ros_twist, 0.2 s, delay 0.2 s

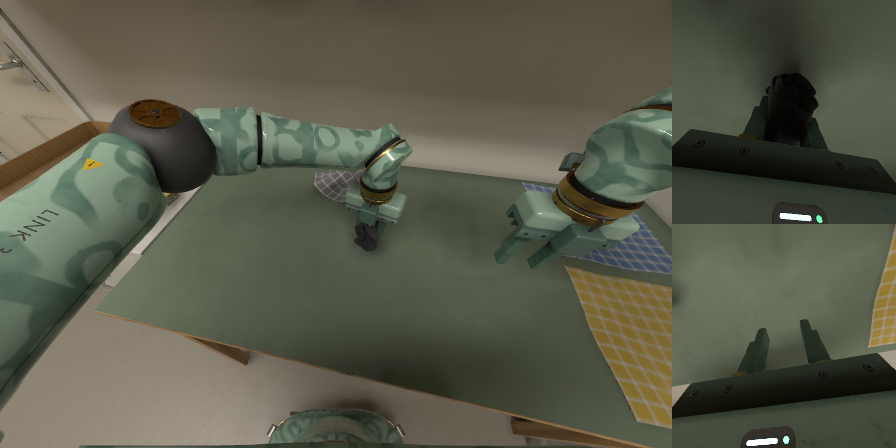R 387 -302 934, -1 1 -100, -21 -98 0, 42. L 516 -80 836, -1 -1 -100, -43 -90 2, 35. Base. Head 0 50. Camera 194 0 1253, 64 0 -77, 0 -100 0

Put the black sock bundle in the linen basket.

right_twist: {linear: {x: 0.000, y: 0.000, z: 0.000}, angular: {x: 0.00, y: 0.00, z: 0.00}}
right_gripper: {position: 0.042}
left_twist: {linear: {x: -0.006, y: 0.038, z: 0.062}, angular: {x: -0.01, y: -0.01, z: 0.10}}
left_gripper: {position: 0.035}
cmd_vel: {linear: {x: 0.000, y: 0.000}, angular: {z: 0.00}}
head: {pan: 0.00, tilt: 0.00}
